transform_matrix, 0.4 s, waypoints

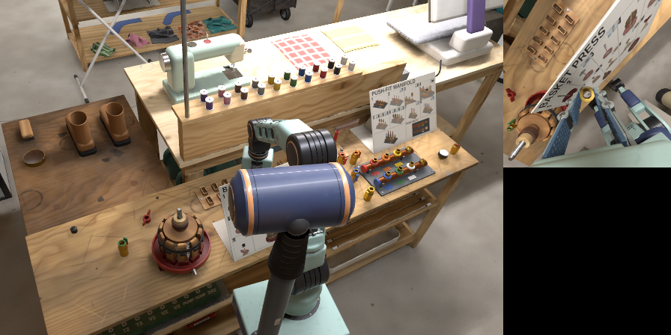R 416 -10 269, 0 -1 -100, -42 -91 1, 30. Base. Camera -443 394 1378, 63 -28 -72, -33 -94 8
matrix: 0.907 -0.420 -0.005 0.416 -0.420 -0.907 -0.010 -0.010 0.000 0.011 -1.000 0.269; gripper: 0.030
base: 0.000 0.000 0.000

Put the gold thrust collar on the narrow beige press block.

matrix: 0.911 -0.412 0.000 0.413 -0.412 -0.911 -0.003 0.132 0.001 0.003 -1.000 0.292; gripper: 0.022
